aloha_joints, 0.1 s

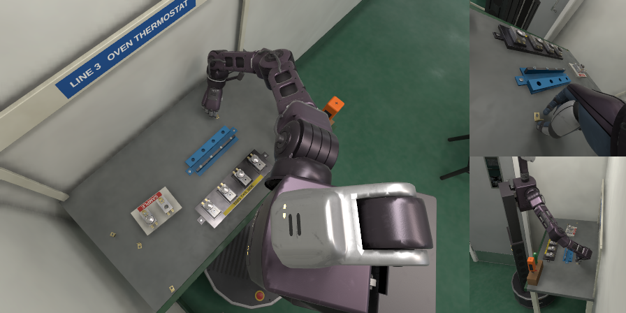R joints 19 63 -49 51 -59 72 52, 309 -433 843, -1 0 -100, 1 100 0, 6, tips 13 26 105, 13 52 105, 5 37 62, -8 34 55, -18 33 50. Torso joints 815. Base. Camera 186 53 1824, 1 -32 -95, -97 -23 6
[0.326, 1.096, -0.847, 0.895, -1.037, 1.265, 0.912, 0.08, 0.013, 0.026, 0.105, 0.013, 0.052, 0.105, 0.005, 0.037, 0.062, -0.008, 0.034, 0.055, -0.018, 0.033, 0.050, 0.815, 0.000, 0.000, 0.000]

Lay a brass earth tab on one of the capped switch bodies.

[0.331, 1.078, -0.850, 0.865, -1.042, 1.267, 0.896, 0.08, 0.013, 0.026, 0.105, 0.013, 0.053, 0.105, 0.005, 0.037, 0.062, -0.008, 0.034, 0.055, -0.017, 0.033, 0.050, 0.815, 0.000, 0.000, 0.000]
